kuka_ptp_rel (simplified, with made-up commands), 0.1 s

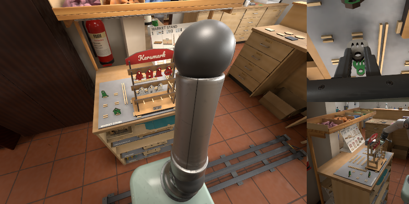R joints -7 16 -43 110 27 48 -50, 486 -222 82, 28 0 -96, 0 100 0, 20. Torso joints 393. Base. Camera 7 129 550, 62 -18 -76, -28 -96 0

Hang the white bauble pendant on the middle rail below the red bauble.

PTP_REL {A1 -1.34, A2 -2.88, A3 -0.94, A4 0.11, A5 -3.43, A6 1.66, A7 2.42}
GRIP(0.0)
